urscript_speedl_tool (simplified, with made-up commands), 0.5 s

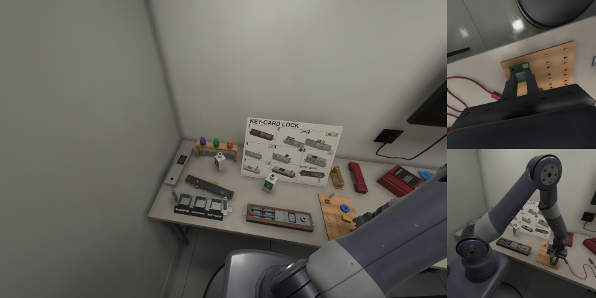R 546 739 212, 0 100 1, -99 0 16, 19. Base. Camera 768, 0 73 68, 100 0 0

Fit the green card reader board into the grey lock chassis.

speedl(in_tool([-0.002, 0.014, -0.040, 0.00, 0.00, 0.07]), a=5)
rq_move(255)
set_base([0.000, 0.000, 0.000])
